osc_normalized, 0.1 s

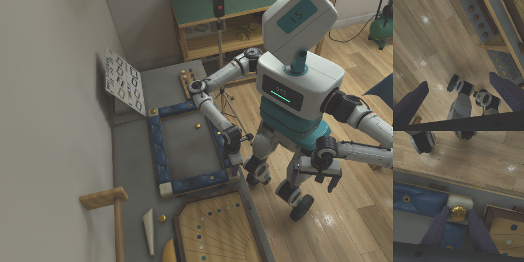R 433 -10 64, 0 0 -100, 43 90 0, 40. L 327 309 177, 0 0 -100, 60 -80 0, 128. Base. Camera 963 508 1242, -37 -53 -76, -74 66 -10

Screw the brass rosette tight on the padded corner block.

[0.000, 0.002, 0.000, 0.000, 0.000, 0.328, 0.38, 0.000, 0.000, 0.000, 0.000, 0.000, 0.000, -1.00, 0.000, 0.000, 0.000]
